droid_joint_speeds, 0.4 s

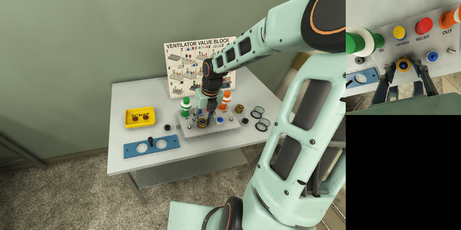R joints 18 24 31 115 -17 45 3, 453 63 64, 0 0 -100, 34 -94 0, 54. Torso joints 327. Base. Camera -2 145 611, 65 8 -75, 13 -99 0

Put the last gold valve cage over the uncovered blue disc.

[0.21, -0.19, 0.05, -0.05, 0.16, 0.21, -0.28, 0.61, 0.000, 0.000, 0.000, 0.000]
